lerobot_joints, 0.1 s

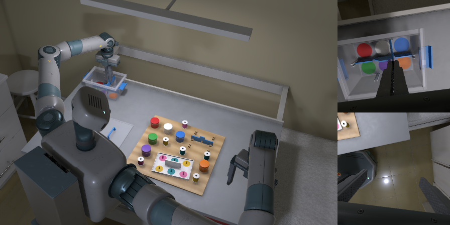R joints 25 113 1 120 -58 101 -151, 334 -502 363, 0 0 -100, 0 -100 0, 128. L joints 99 58 -108 70 -82 82 30, 658 560 101, 0 0 -100, 34 -94 0, 3. Torso joints 679. Base. Camera -430 -724 1431, 57 44 -69, 64 -77 4
{"right_j1.pos": 24.6, "right_j2.pos": 112.9, "right_j3.pos": 0.9, "right_j4.pos": 120.2, "right_j5.pos": -57.8, "right_j6.pos": 101.2, "right_j7.pos": -151.5, "right_grip.pos": 100, "left_j1.pos": 99.1, "left_j2.pos": 58.3, "left_j3.pos": -108.3, "left_j4.pos": 69.7, "left_j5.pos": -81.7, "left_j6.pos": 81.6, "left_j7.pos": 30.2, "left_grip.pos": 2, "t1.pos": 679.1, "forward.pos": 0.0, "left.pos": 0.0, "turn_left.pos": 0.0}

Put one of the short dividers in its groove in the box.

{"right_j1.pos": 24.6, "right_j2.pos": 112.9, "right_j3.pos": 0.9, "right_j4.pos": 120.2, "right_j5.pos": -57.8, "right_j6.pos": 101.2, "right_j7.pos": -151.5, "right_grip.pos": 100, "left_j1.pos": 98.9, "left_j2.pos": 58.2, "left_j3.pos": -108.3, "left_j4.pos": 69.6, "left_j5.pos": -81.8, "left_j6.pos": 81.3, "left_j7.pos": 30.2, "left_grip.pos": 0, "t1.pos": 679.1, "forward.pos": 0.0, "left.pos": 0.0, "turn_left.pos": 0.0}
